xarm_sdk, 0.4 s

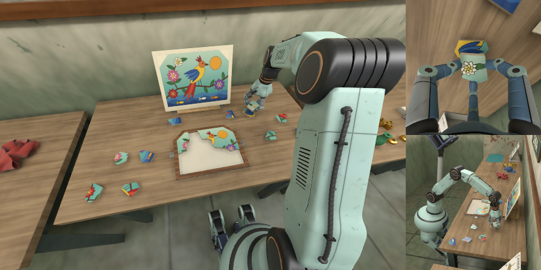R 550 -168 49, 7 -1 -100, 100 -4 7, 46, tips 0 -31 146, 28 16 146, -26 15 146. Base. Head -10 55. Camera 50 197 561, 57 -10 -82, -17 -98 0
arm.set_servo_cartesian([550.4, -168.1, 48.7, 176.0, 0.2, 87.8])
arm.set_gripper_position(275)
arm.move_thumb(0.0, -31.5, 145.6)
arm.move_index(27.7, 16.2, 145.5)
arm.move_middle(-25.5, 14.7, 145.5)
base.move(0.0, 0.0, 0.0)
head.move(-10.1, 54.9)

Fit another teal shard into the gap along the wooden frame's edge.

arm.set_servo_cartesian([512.4, -72.6, 51.7, 174.8, -3.4, 56.0])
arm.set_gripper_position(189)
arm.move_thumb(0.0, -10.3, 137.2)
arm.move_index(-0.3, -0.8, 131.5)
arm.move_middle(0.3, 1.3, 132.5)
head.move(-10.0, 55.0)
